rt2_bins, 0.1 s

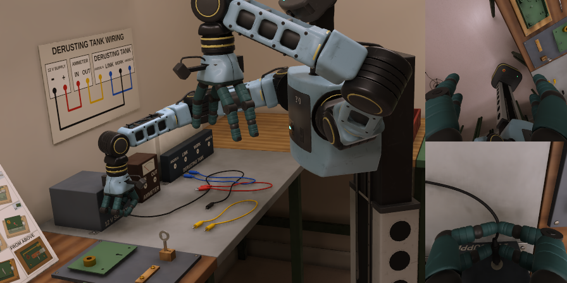R 594 -172 32, 1 0 -100, 58 82 0, 0, tips 19 -4 108, 19 8 109, -19 10 108, -19 -12 109. L 361 361 408, 0 0 -100, 43 -90 0, 112, tips 19 66 131, 19 -66 131, -19 -66 131, -19 66 131. Base. Camera 506 1359 664, -12 -96 -27, -99 14 -7

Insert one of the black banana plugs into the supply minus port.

0 130 127 129 128 128 128 255 128 130 124 128 125 121 128 125 122 128 130 122 128 128 128 128 128 128 0 128 128 128 128 128 128 128 128 128 128 128 128 128 128 128
